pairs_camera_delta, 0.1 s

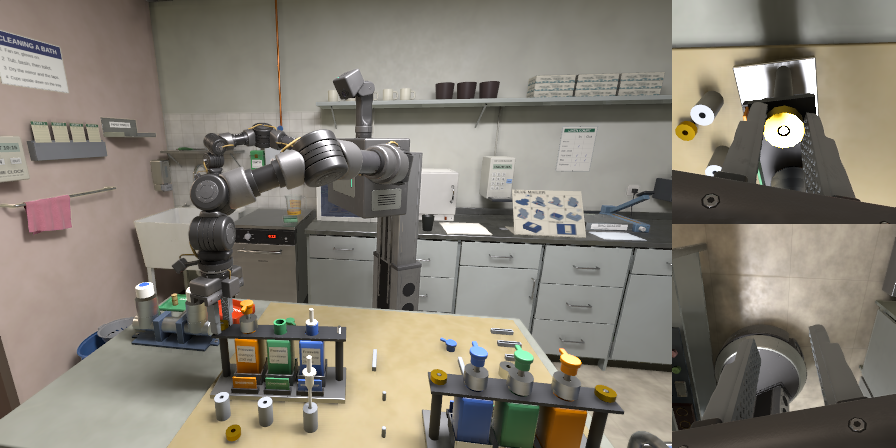R -558 -90 1557, 1 97 24, -12 -24 96, 38. L -253 221 729, 0 97 25, 39 -23 89, 26. Base. Camera 553, 0 -97 -25

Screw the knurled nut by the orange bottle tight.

R: position x=+0 y=+0 z=+0 rotation rx=+0.0 ry=+0.0 rz=+0.1 | L: position x=+1 y=+0 z=+0 rotation rx=+0.1 ry=+26.2 rz=+6.8 grip=-26 | base forward=+0 left=+0 turn_left=+0.0
